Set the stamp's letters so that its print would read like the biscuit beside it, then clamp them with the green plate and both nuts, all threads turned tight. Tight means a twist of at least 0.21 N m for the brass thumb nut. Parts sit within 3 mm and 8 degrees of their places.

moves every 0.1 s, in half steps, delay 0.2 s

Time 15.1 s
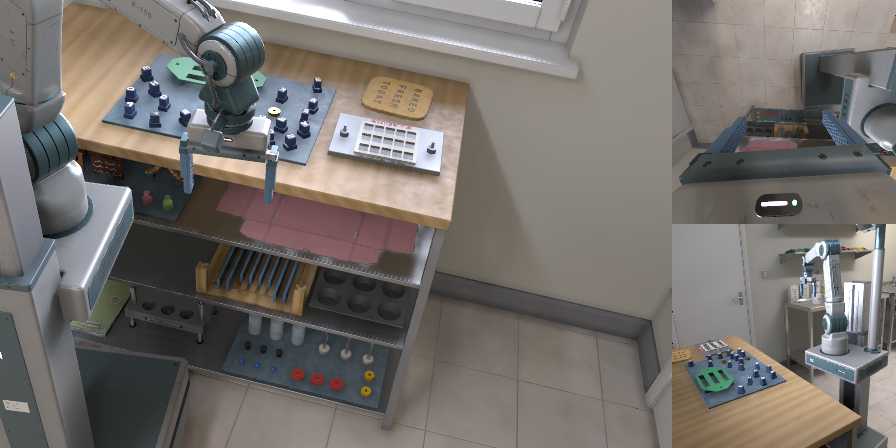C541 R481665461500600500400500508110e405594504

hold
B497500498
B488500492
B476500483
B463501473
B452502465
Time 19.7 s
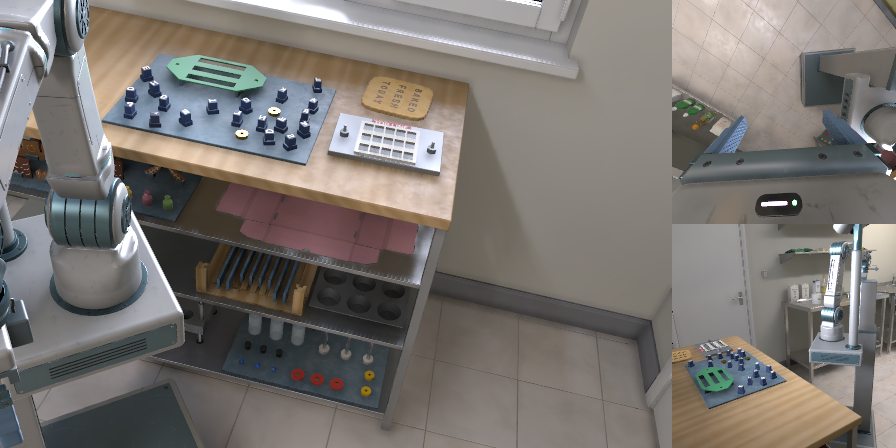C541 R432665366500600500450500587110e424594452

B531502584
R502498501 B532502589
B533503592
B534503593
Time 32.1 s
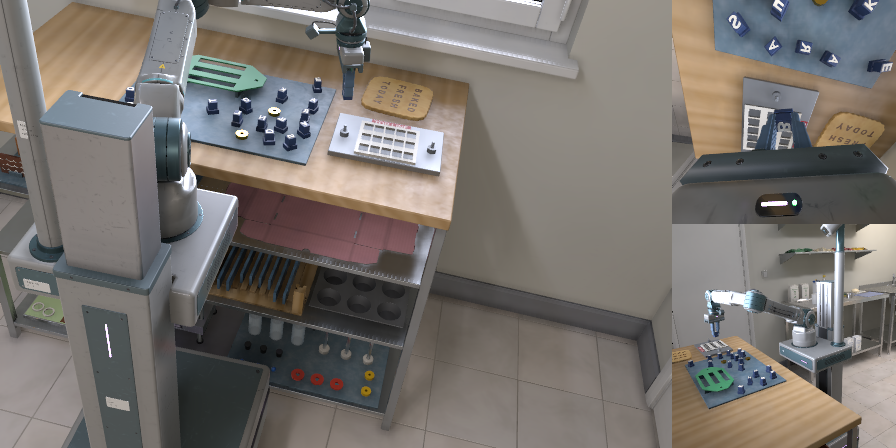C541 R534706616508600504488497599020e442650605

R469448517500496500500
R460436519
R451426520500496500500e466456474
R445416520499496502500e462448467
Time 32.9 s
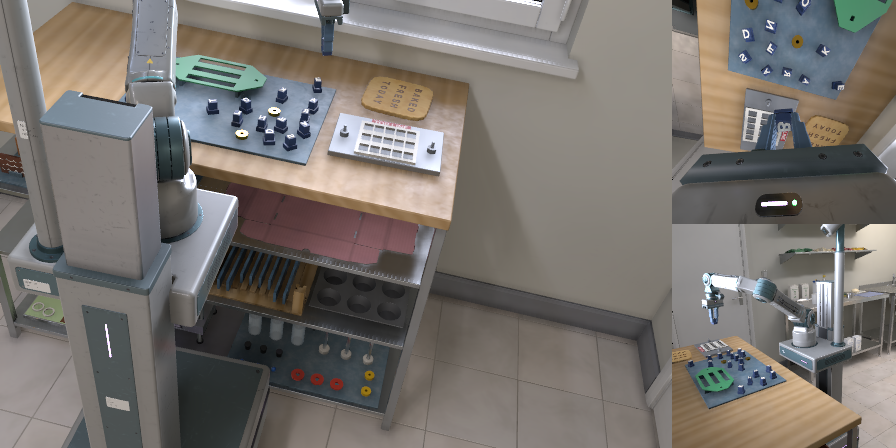C541 R519682622507600504484497599020e431637597

R425388484e461434433
R426390474499500502500e466432424
R432394463e475430416
R442400454499502504500e483432410
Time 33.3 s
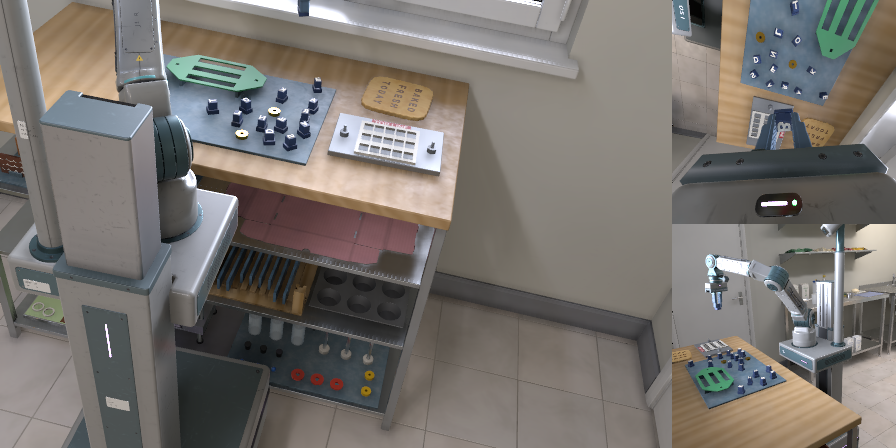C541 R504660621507600504482497598020e422624585

R450410446499504504500e493434405
R462422441497506503500e503438402
R476436439497506501500e513442397
R488448441499506502500e523446396
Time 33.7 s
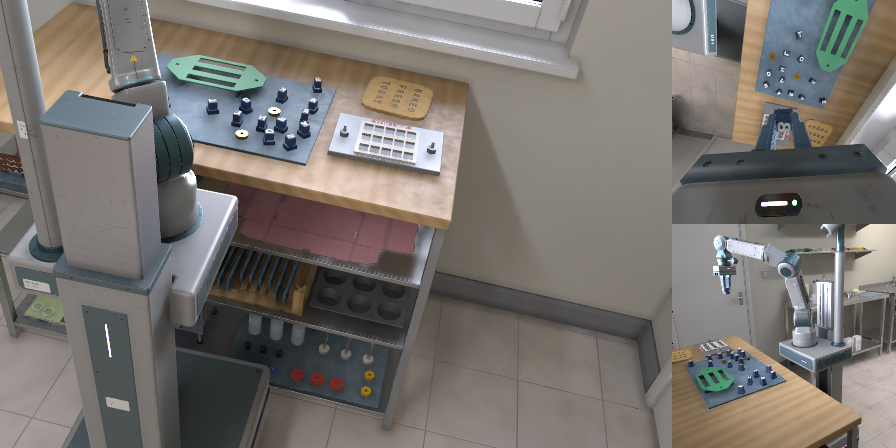C541 R491639613505600504483497599020e418610567

R497462446499506502500e535452398
R505474453499508502500e544460405
R511484461e548470417
R512492468497506501500e545478433
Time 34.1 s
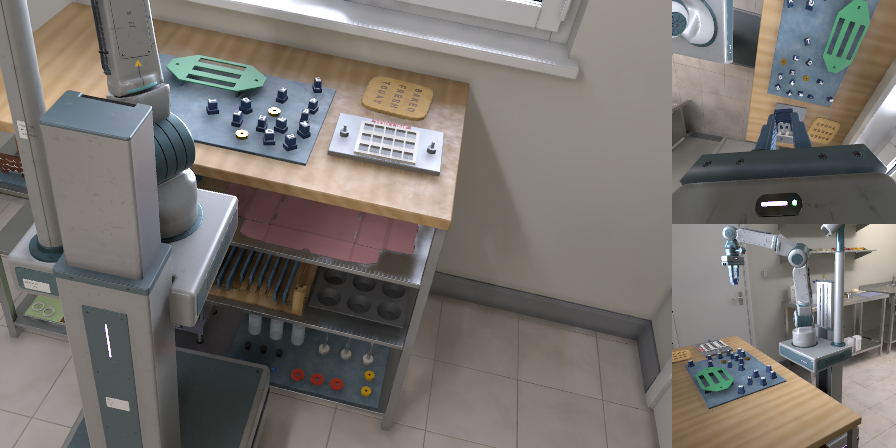C541 R488627599504600503489498599020e422599546

R513496473e541486446
R516500478499506502500e535490457
R518504478e528494465
R521508480500506500500e524494472
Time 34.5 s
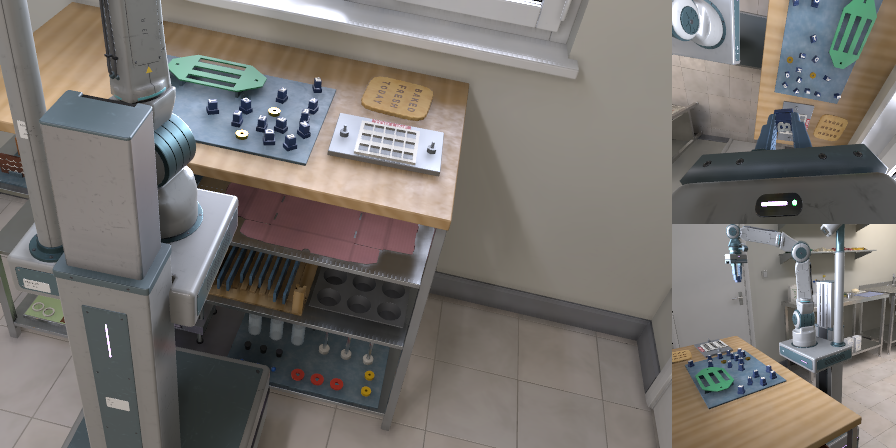C541 R490626593504600502492499600020e431594531

R523512482498506499500e522496478
R525518483497506501500e523496480
R528524486499506502500e522498484
R529530488e521500488
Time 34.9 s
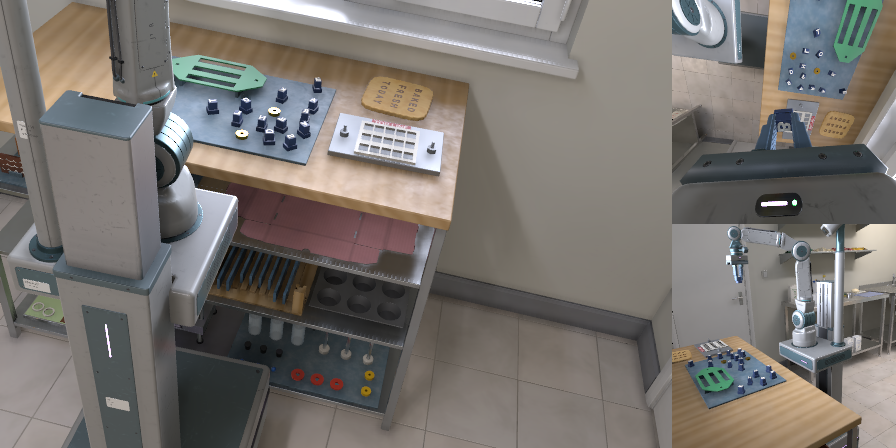C541 R495627589503600501497499600020e436593525

R530534493500506500500e522500490
R530538497500506500500e523500495
R529542501499506502500e523500499
R528546505e523500501
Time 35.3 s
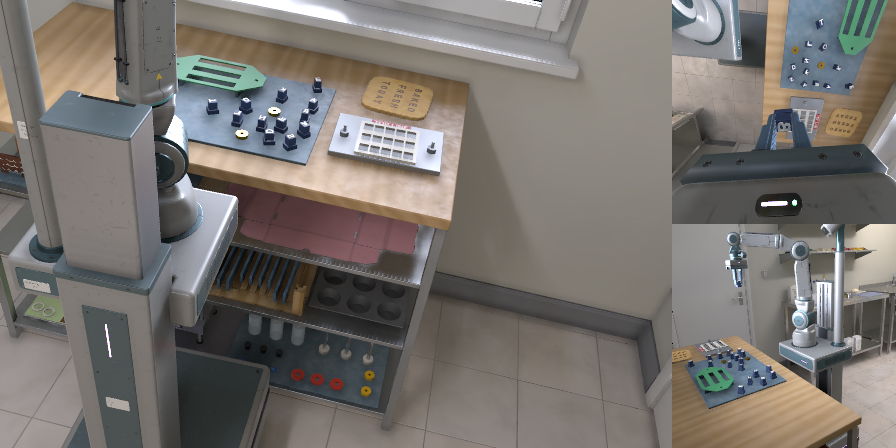C541 R501634587502600501501499600020e441593523

R525550508500504500500
R522552511
R519552513500504500500
R517552514
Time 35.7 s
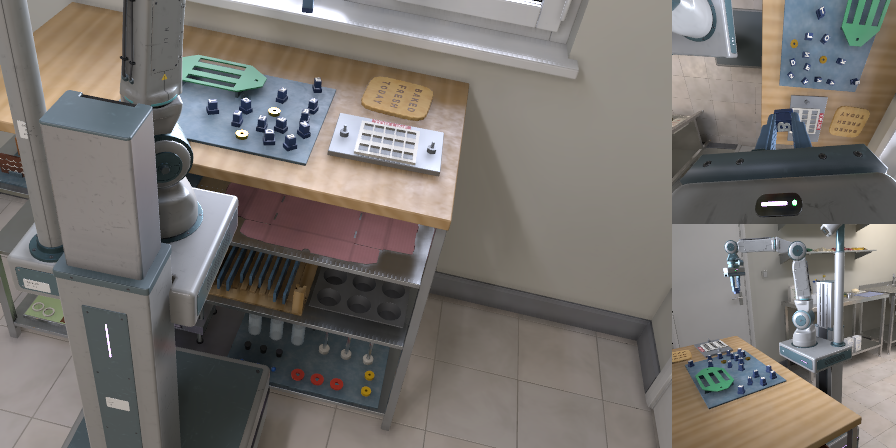C541 R506644588502600501504499600020e446593523

R514552515499502502500
R512550514
R510548514e511504516
R508544513e506504519
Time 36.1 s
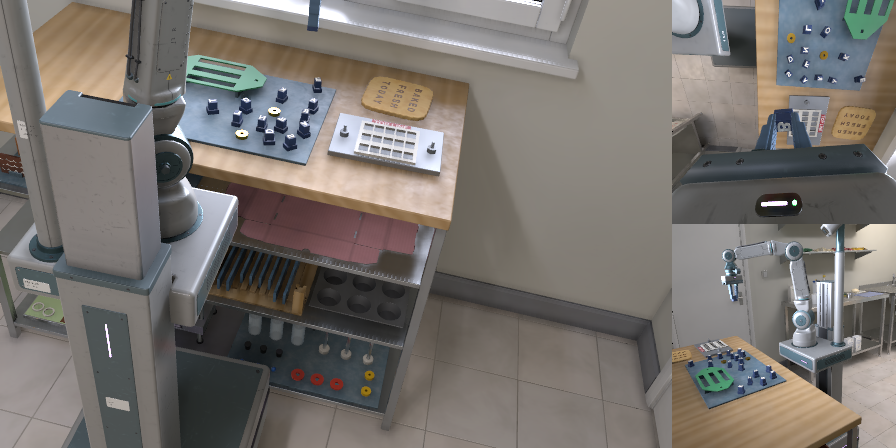C541 R510654591501600500506500600020e450593525

R503544516500500500500
R504540514
R504530508
R500522506
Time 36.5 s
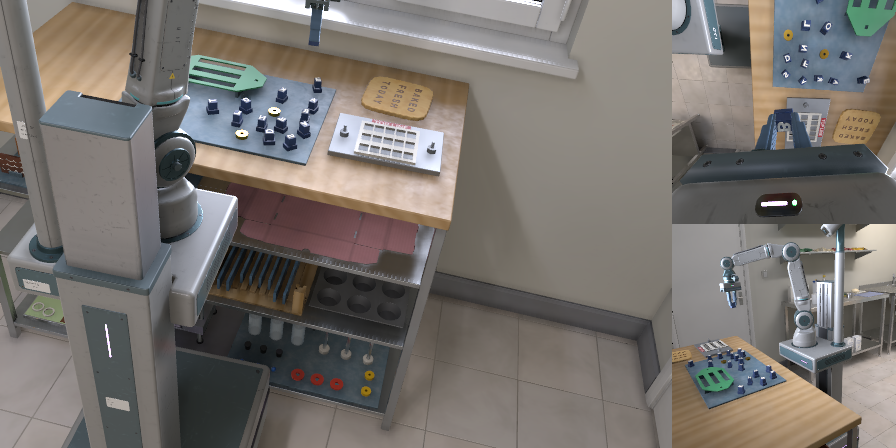C541 R511663594500600500506500600020e452594528

R500518506
R501512504
hold
R500500500
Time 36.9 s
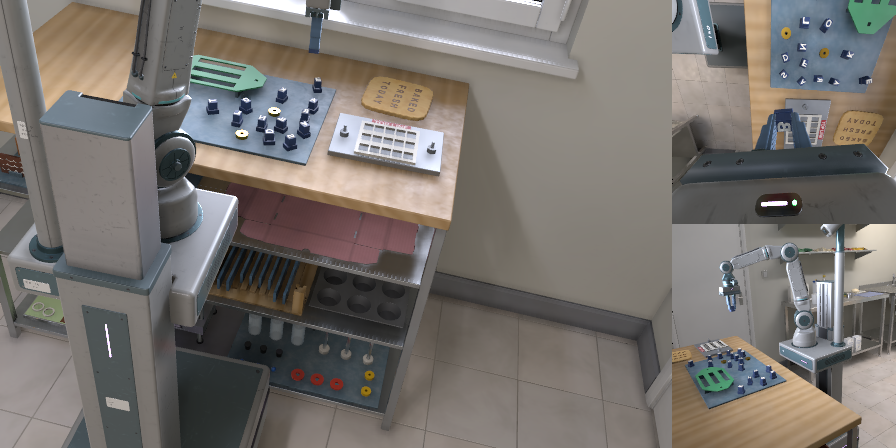C541 R511668595500600500506500600020e454594530

hold
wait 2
R506504502
R515512505
R532524511500502500500
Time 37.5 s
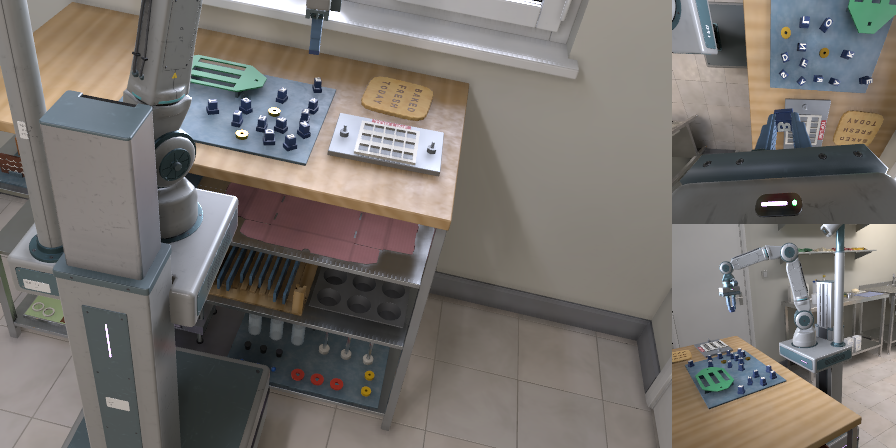C541 R511668595501600500506500600020e454595530

R548536516501502498500e529510535
R565550521503504497500
R574560524503504497500
R582566525503504497500
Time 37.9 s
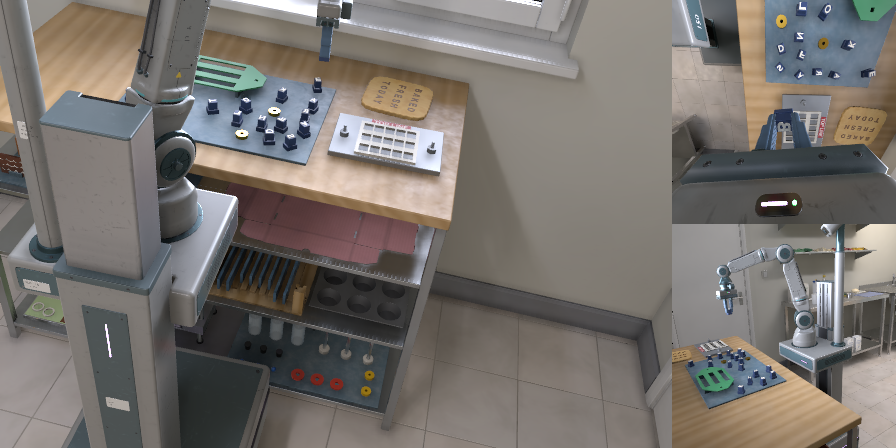C541 R517673597501600500507500600020e458596534

R586566528504504495500
R586566528502504494500
R586566528502504494500
R586566528504504495500
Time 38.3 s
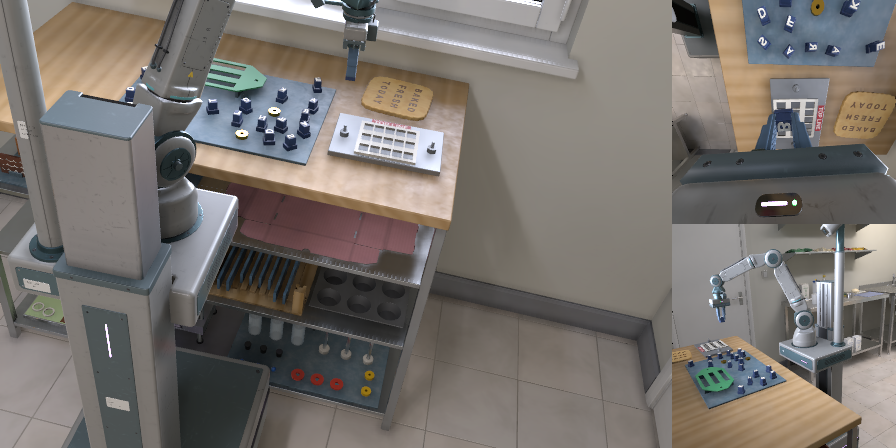C541 R535687603503600502510497599020e469601544

R586566526504504495500
R586564528504504495500
R586566528504506495500
R584566527
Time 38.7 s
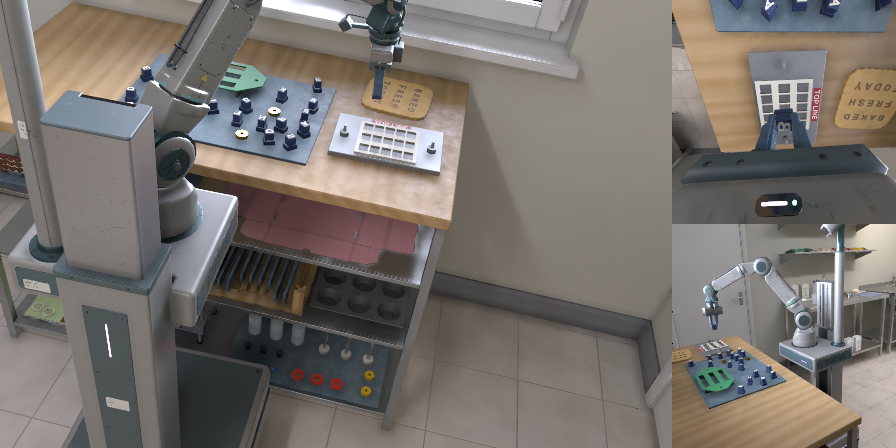C541 R553701609506600503512496599020e483610554

R580562526504504495500
R570554523
R557542519503504497500
R538528512
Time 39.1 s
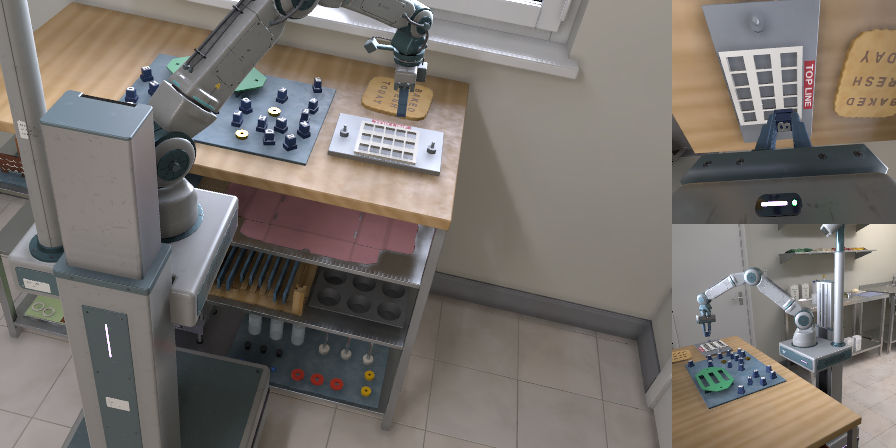C541 R570714614509599505516494599020e496624562

R525518508501502498500
R511508504
R504502501501500498500
hold
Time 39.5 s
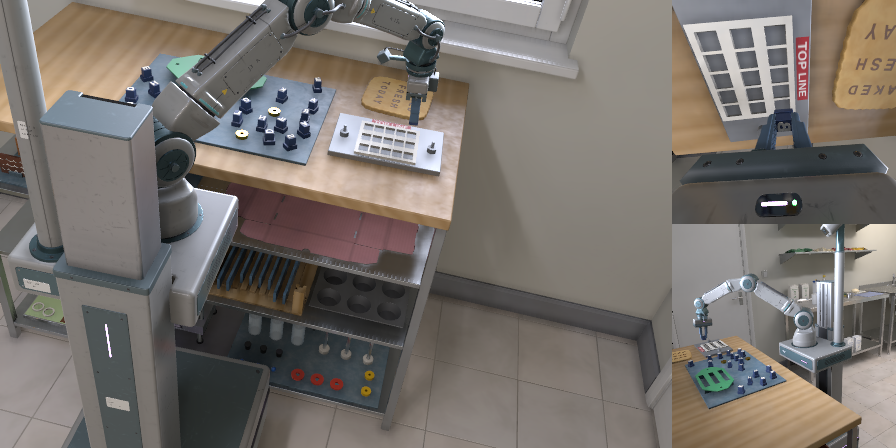C541 R577720616510599506517493598020e502633565

hold
R498506499
R500512500
R500522500
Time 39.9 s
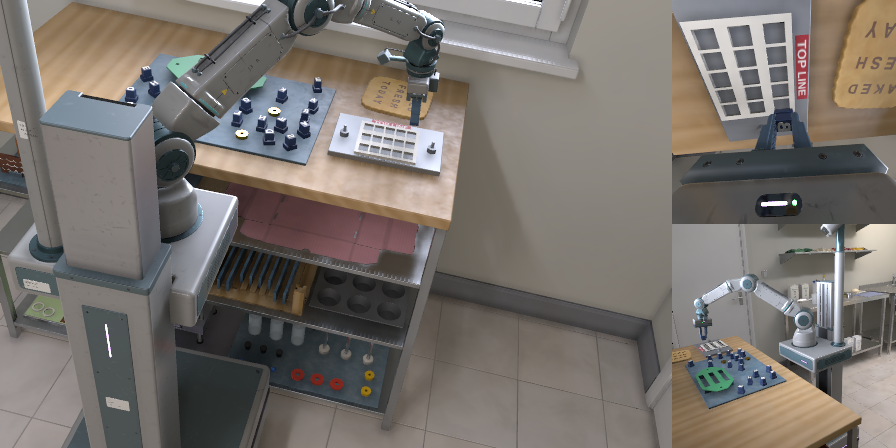C541 R577720617511599506517492598020e502633566

R500530500
R498532499501500498500
R500526500
R500518500
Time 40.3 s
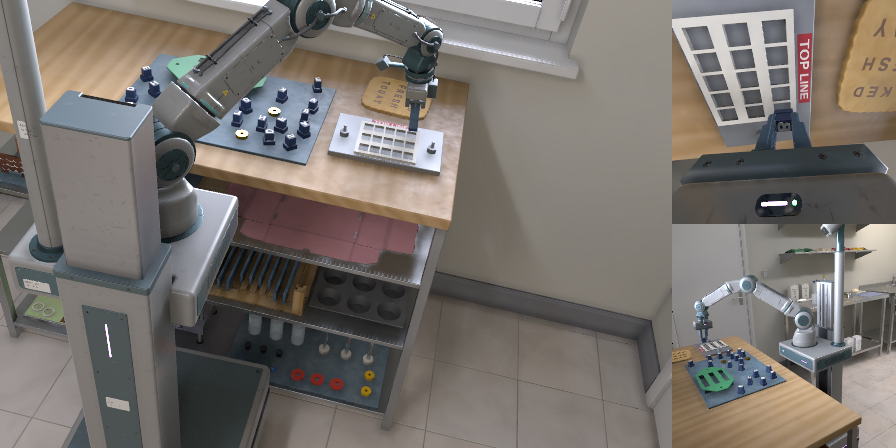C541 R577725617511599506517492598020e503634566

R500514500
R496508499
R495504496499500502500
R497504497498500508500
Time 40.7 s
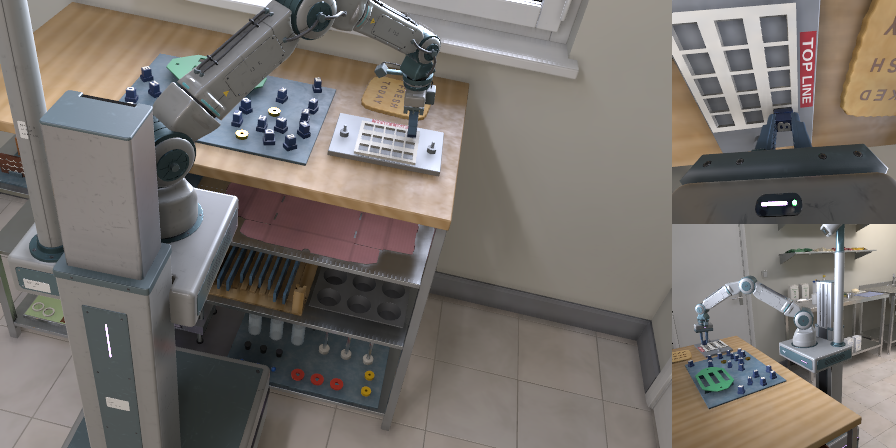C541 R577728617512599506517492598020e504636567

R500506500493500515500
R501510503491500516500
R501512503491500514500
hold
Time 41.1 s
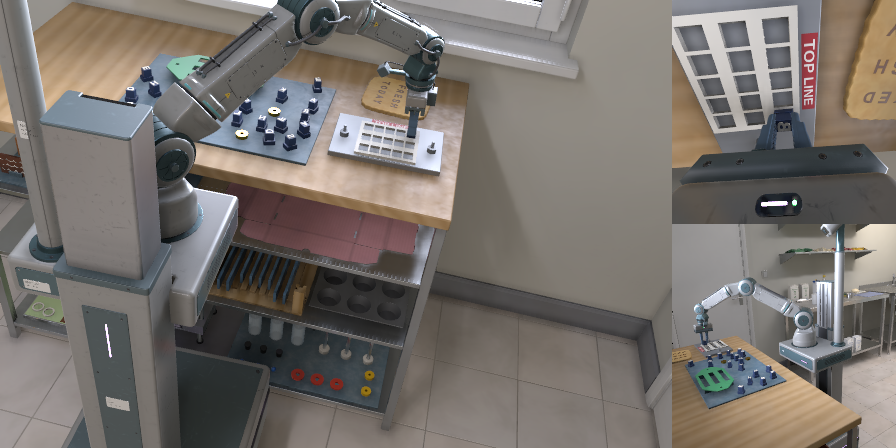C541 R577729616505600503517496598020e506638567

R500502500499500504500
hold
hold
R500500500500500500514
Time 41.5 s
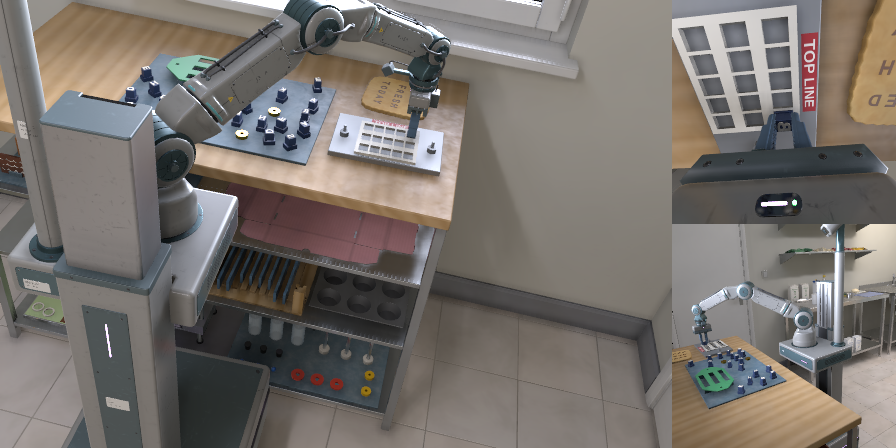C541 R577730617500600501517499598020e508644569

hold
hold
R500500500
R500498500
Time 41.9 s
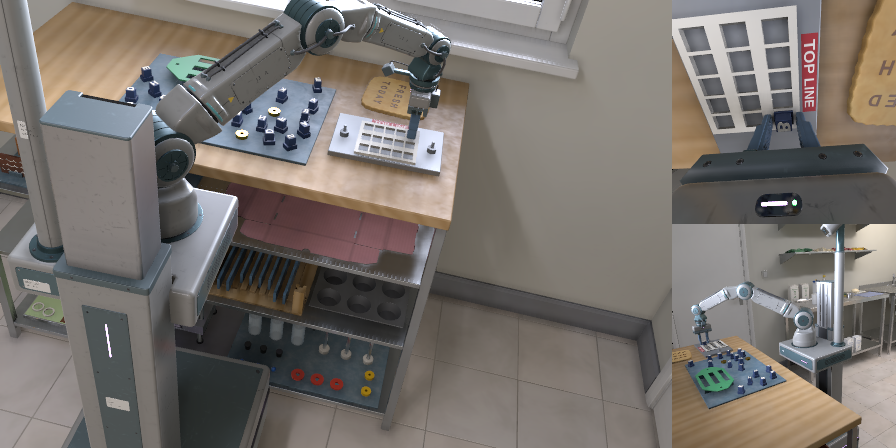C541 R577730617500600500517500598034e509644569

R500490500
R500476500
R498454499500496500500
R490438499500488500500
R457438496500478500500
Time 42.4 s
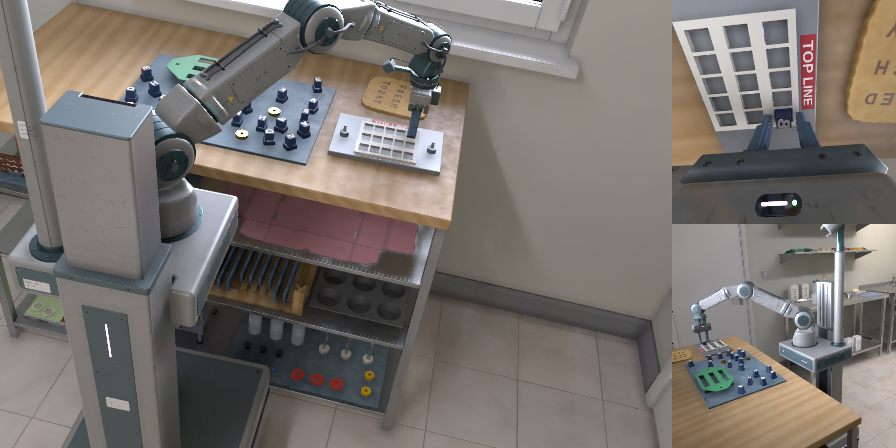C541 R577727617500600501517500599034e508643569

R420454493500468500500
R395474493500462500500e440412470
R387490491500460500491
R384500489500462500500
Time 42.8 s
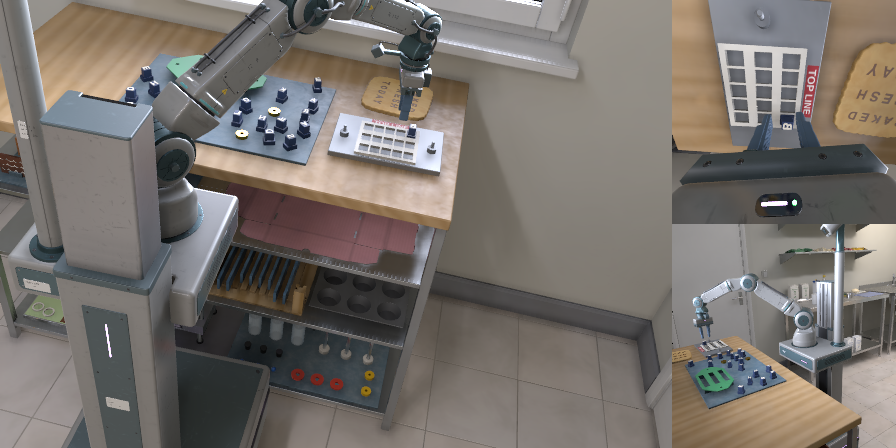C541 R567717616500600501500499600034e502632566

R382500489497462501500
R381502491497462501500
R385508490499460502500
R385516490499460502500
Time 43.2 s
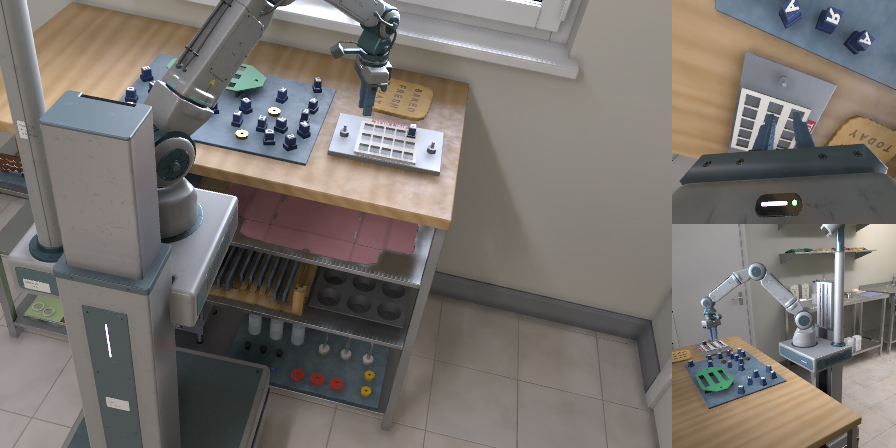C541 R543716614500600500473500596025e489617560

R392524490500462500500
R406530492500468500500
R424532494499474502500
R449526496499482502500
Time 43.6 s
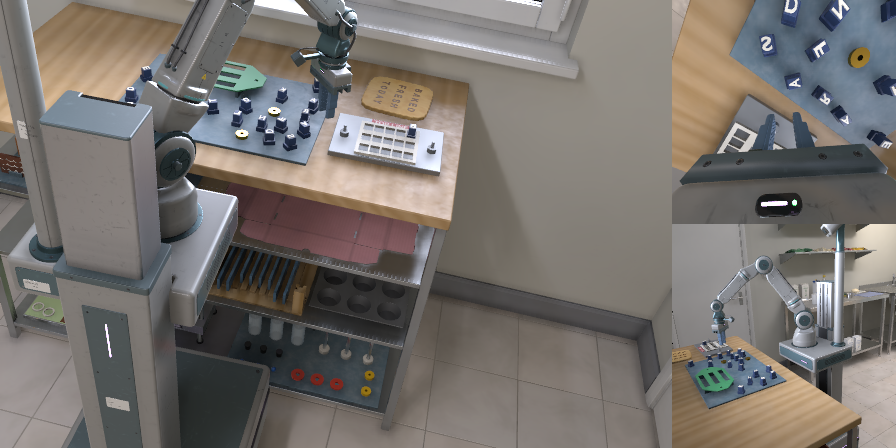C541 R520720612500600500448500585025e479609556

R470516496499488502500
R486506498
R496502501500498500500
hold
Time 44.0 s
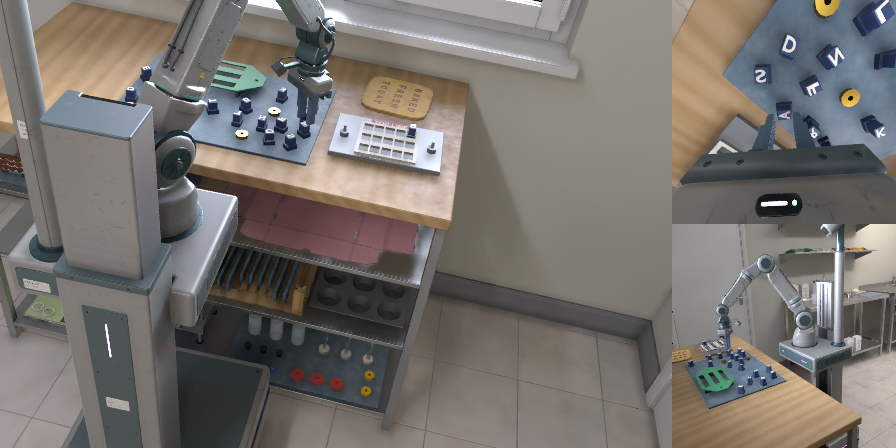C541 R511725611500600500438500578025e475608556

hold
R500508500
R500516500
R500526500
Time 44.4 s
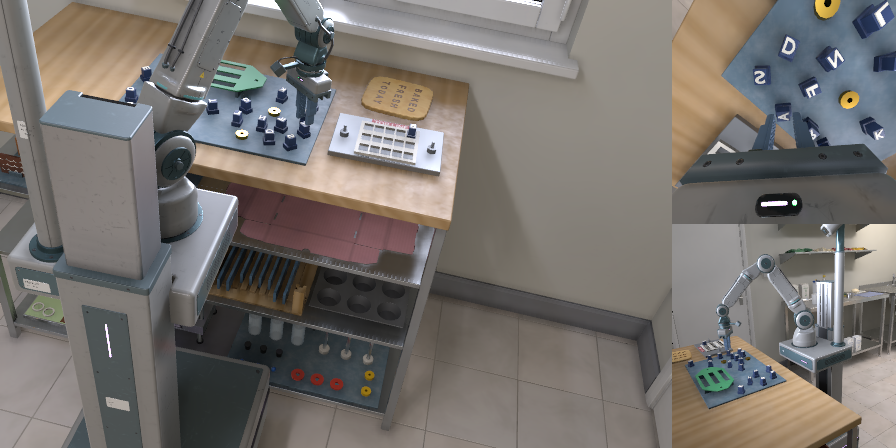C541 R511725611500600500438500578025e475608556

R500530500500498500500
R500530500
R502522501
R501512498
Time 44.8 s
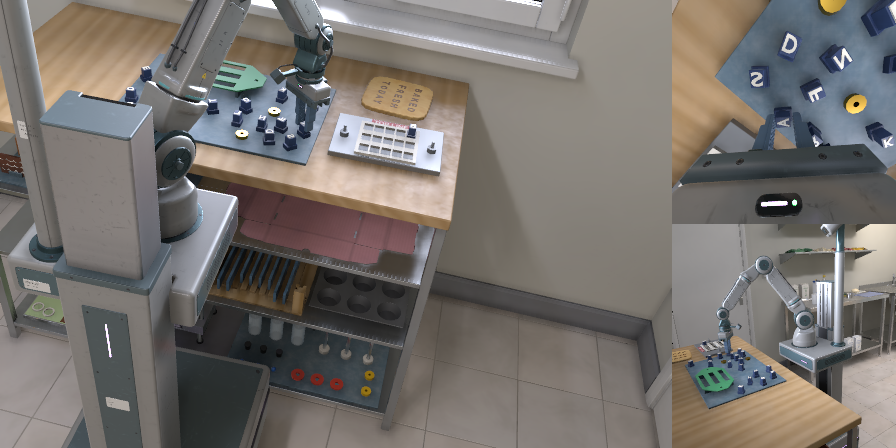C541 R510730611500600500437500578025e477609558

hold
R500500500
hold
R502500501500500500475
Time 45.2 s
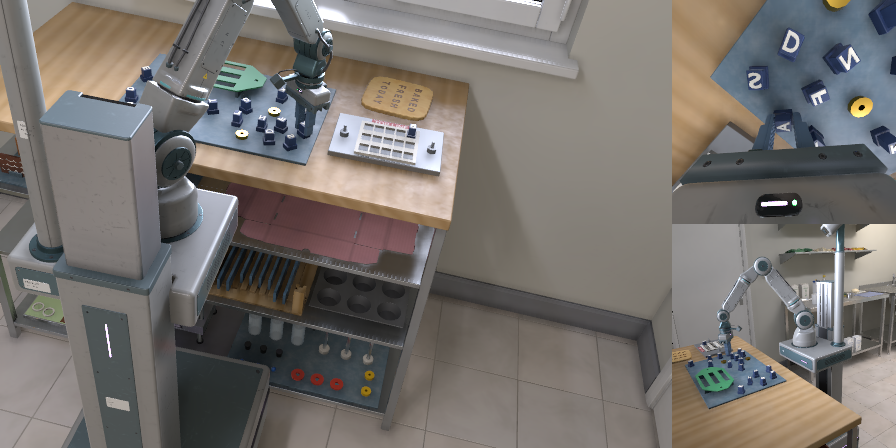C541 R511733611500600500437500578025e478611559

R500500500
hold
hold
R500494500
R500486500
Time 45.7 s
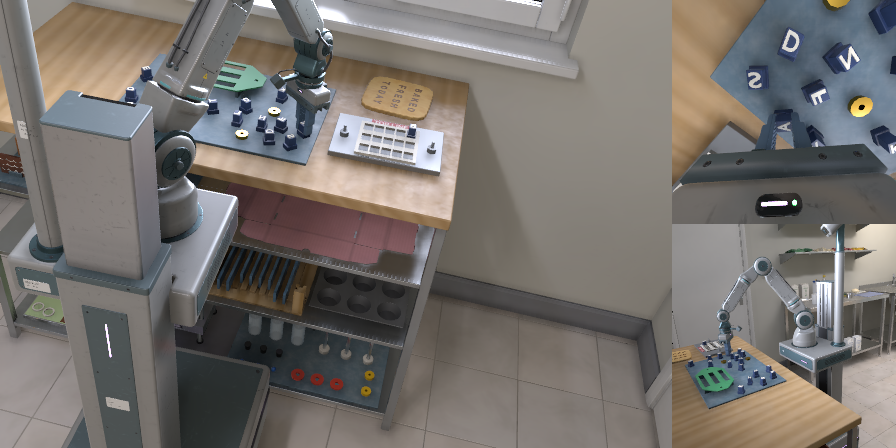C541 R511733611500600500437500578020e478611559

R500466500
R500446500500498500500
R502438501500490500500
R504448499500476500500
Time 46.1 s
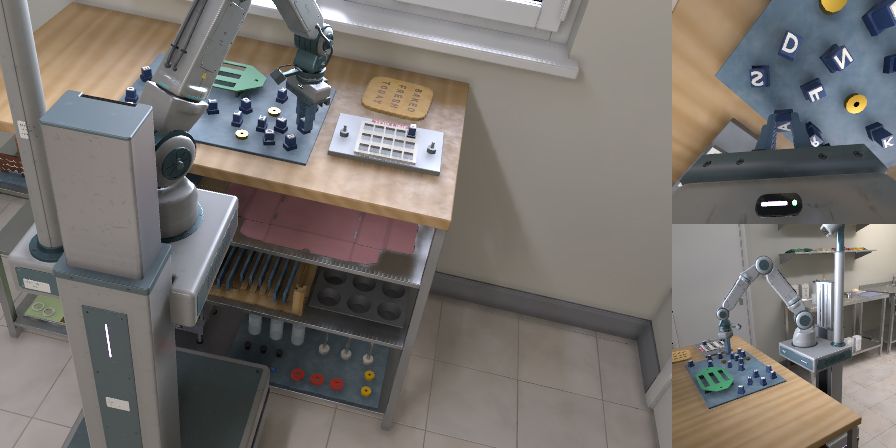C541 R511728611500600500437500578020e477609558

R512462502501464498500
R522470503501460498500
R530476504501460498500
R537486504501460498500e523506488
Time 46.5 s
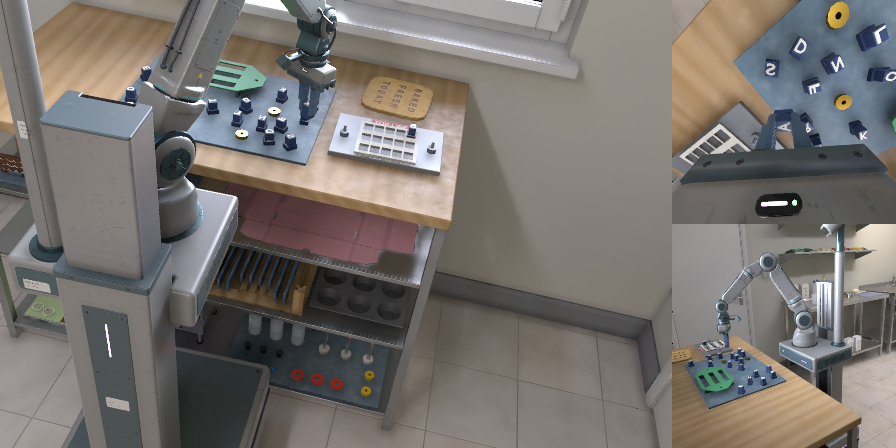C541 R512718611501600500424500565020e474606553

R539494504501458498500e528508492
R541498505501460496500e527510496
R539500504499460496500
R539500504499460496500
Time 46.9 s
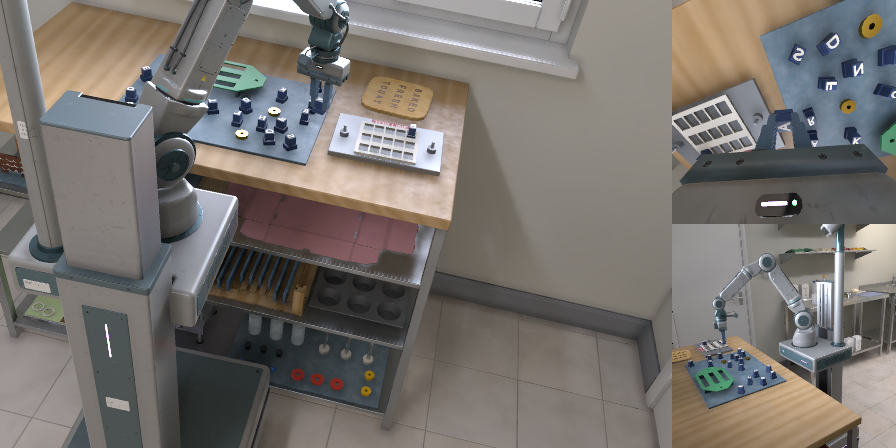C541 R520715612502600501408501540020e478607551

R541500505501460498500
R541500505501460498500
R541500505499460497500
R539500504499460496500
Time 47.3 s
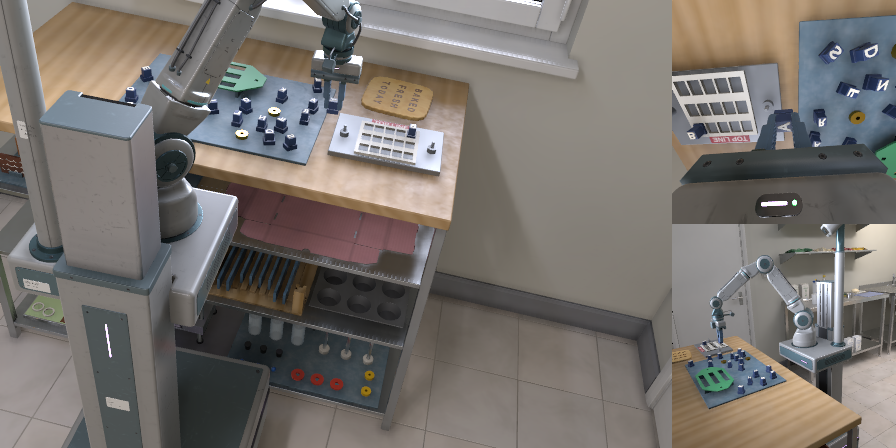C541 R528715613504600502401503513020e483609550

R541500505499460496500
R541500505499460496500
R541500505499460497500
R539500504499460497500
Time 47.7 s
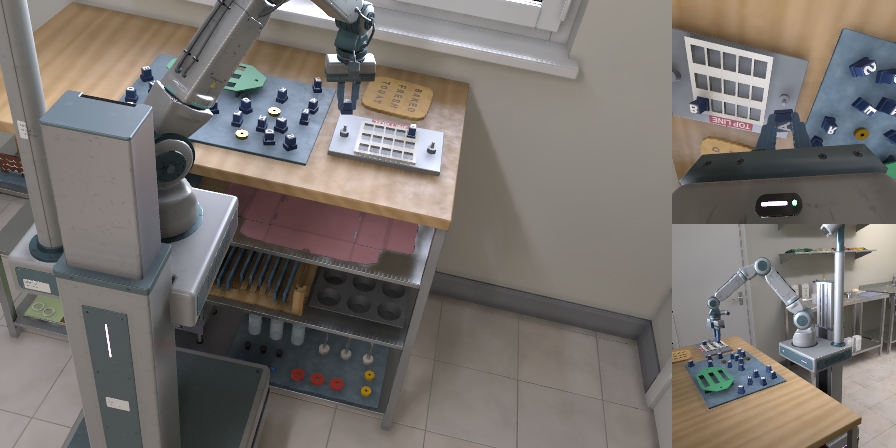C541 R536715614506600502401506484020e488612550

R541500505499460496500
R541500505499460496500
R541502505499460496500
R539504504499460497500
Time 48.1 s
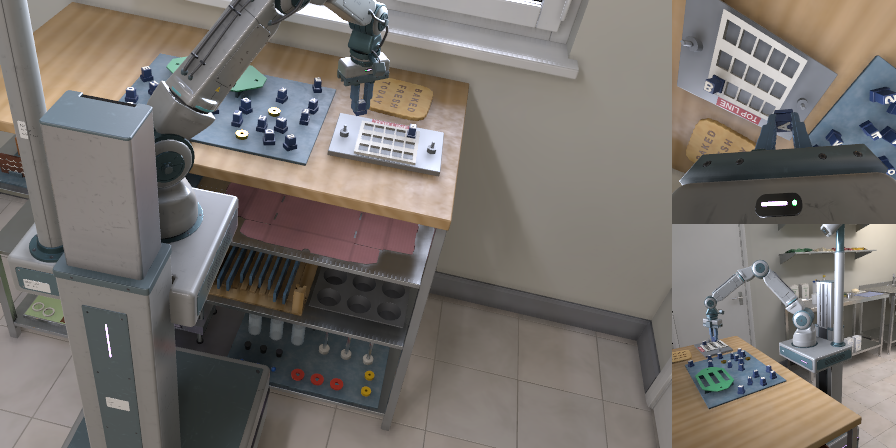C541 R544715615507600503410508457020e494615550

R539504504499460497500
R541504505497460495500
R541504505497460495500
R539504504497460495500
